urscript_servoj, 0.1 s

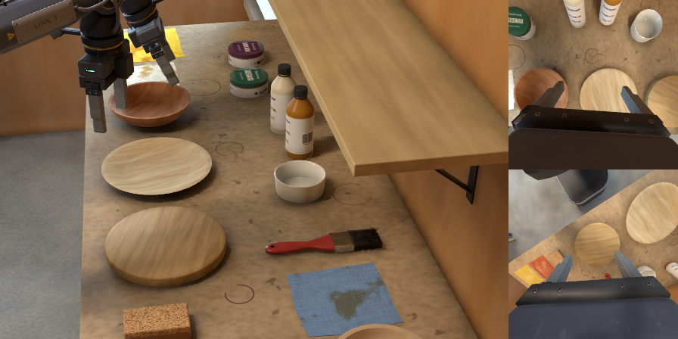R joints -18 21 14 73 -22 97 56, 443 -110 293, 0 0 -100, 42 91 0, 81. L joints -10 21 -1 82 -25 58 14, 568 225 218, 39 0 -92, -1 -100 0, 110. Torso joints 500. Camera 491 -1422 975, 13 84 -53, 99 -16 -1
servoj([-0.3198, 0.3734, 0.2505, 1.2751, -0.3877, 1.6903, 0.9805]) # right
rq_move(67) # right
servoj([-0.1723, 0.3618, -0.0248, 1.4338, -0.4375, 1.0201, 0.2391]) # left
rq_move(0) # left
set_torso([0.500])

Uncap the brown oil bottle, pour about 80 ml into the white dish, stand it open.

servoj([-0.3580, 0.4084, 0.2231, 1.2249, -0.3834, 1.7066, 1.1502]) # right
rq_move(81) # right
servoj([-0.1677, 0.4359, -0.0547, 1.4769, -0.5074, 0.7302, 0.3073]) # left
